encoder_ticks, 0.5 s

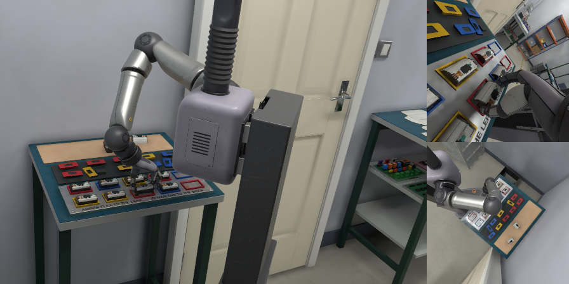R joints 111 22 38 127 111 70 36, 259 -126 890, -1 1 -100, -70 -72 0, 51, tips 13 7 105, 20 71 106, 5 71 105, -8 36 47. Torso joints 835. Base. Camera -201 1023 1626, 21 -89 -41, -95 -28 13
3310,2298,2478,3494,3308,2846,2461,51,13,7,105,20,71,106,5,71,105,-8,36,47,835,0,0,2048

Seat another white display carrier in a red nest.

3299,2295,2470,3484,3297,2841,2454,36,14,23,104,20,63,105,5,62,103,-8,36,46,835,0,0,2048
